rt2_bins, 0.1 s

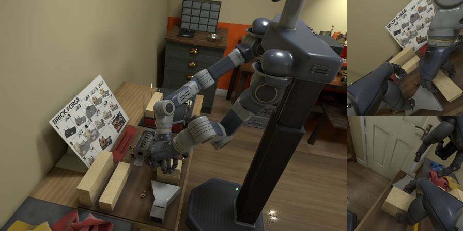R 367 288 99, -21 -1 -98, -4 100 0, 59, tips 15 10 124, 24 84 126, 6 83 126, -10 40 66, -21 39 60. L 380 380 193, 0 0 -100, -100 2 0, 65, tips 15 -7 124, 23 -87 125, 6 -87 125, -10 -40 66, -21 -39 60. Base. Camera 276 930 832, 12 -80 -59, -98 -20 8

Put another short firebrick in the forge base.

0 128 128 128 128 128 128 122 128 128 128 128 126 128 128 127 128 128 128 128 128 128 128 128 128 128 128 128 128 83 128 128 128 128 128 128 128 128 128 128 128 128 128 128 128 128 128 128
